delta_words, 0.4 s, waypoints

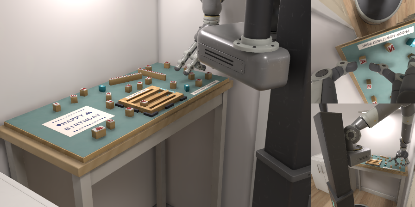R 198 469 1446, -2 100 -1, -87 -2 -50, 29, tips 0 -27 158, 30 125 157, 0 25 160, -30 125 157. Base. Camera 1387, -1 39 92, 100 1 0

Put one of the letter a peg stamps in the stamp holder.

R down 16 near 1 ccw 1 close 1t500500500i500500500m500499500r500500500 B500500500
